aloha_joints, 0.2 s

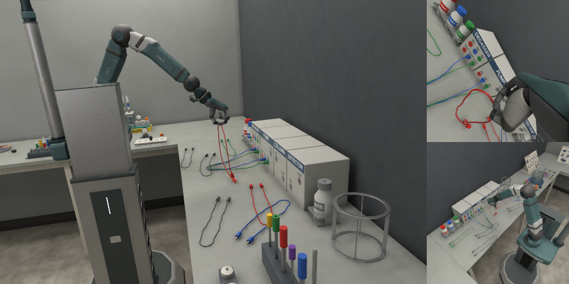R joints 101 21 114 5 -24, -50 -542 247, -26 -4 -97, 13 -99 0, 0, tips 18 39 108, 20 52 109, 7 46 62. Torso joints 690. Base. Camera -1365 -348 588, 95 -11 -30, -14 -99 -8
[1.770, 0.364, 1.993, 0.093, -0.422, 0.00, 0.018, 0.039, 0.108, 0.020, 0.052, 0.109, 0.007, 0.046, 0.062, 0.690, 0.000, 0.000, 0.000]

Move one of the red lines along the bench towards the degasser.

[1.725, 0.419, 2.057, -0.024, -0.421, 0.00, 0.018, 0.051, 0.101, 0.021, 0.042, 0.102, 0.007, 0.046, 0.062, 0.690, 0.000, 0.000, 0.000]
